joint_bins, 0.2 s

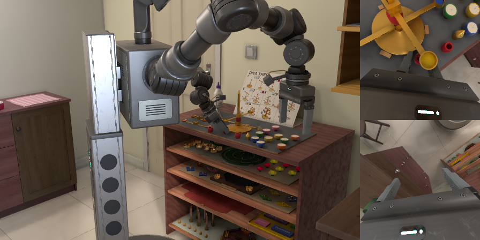R joints -12 127 11 118 -67 30 132, 382 -495 271, 0 0 -100, 0 100 0, 110. L joints 84 42 -114 130 -47 -55 -38, 482 200 29, 59 -19 -79, -31 -95 0, 38. Torso joints 631. Base. Camera -263 -1435 619, 29 91 -29, 95 -30 -2

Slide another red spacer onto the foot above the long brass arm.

128 128 128 128 128 128 128 255 128 128 128 128 127 128 129 50 128 128 128 128
